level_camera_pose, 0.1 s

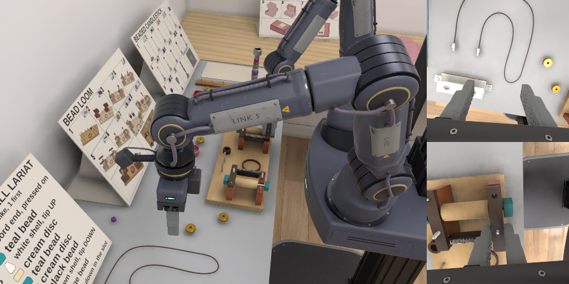R 203 722 988, 0 100 0, 98 0 -18, 15. L -48 582 509, 0 100 1, 7 -1 100, 59. Base. Camera 813, 3 62 79, 100 -4 0
R551680497500600500598500482015 L488645377500600501507499600059 B500500500

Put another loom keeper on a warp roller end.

R551682497500600500598500482000
